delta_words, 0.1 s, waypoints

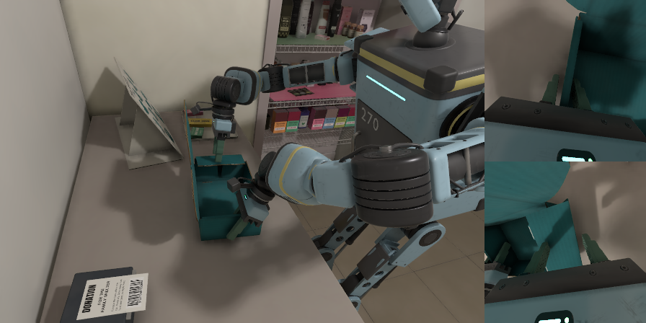R -44 503 767, -8 96 -25, -16 24 96, 64. L 13 571 510, -48 86 -18, -17 11 98, 25. Base. Camera 1459, 4 56 82, 100 -7 0

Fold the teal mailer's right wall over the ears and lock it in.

R right 5 down 10 near 23 tipnear 2 cw 1 tipleft 4 open 1 L left 1 down 12 tipnear 1 tipleft 2 B501500500
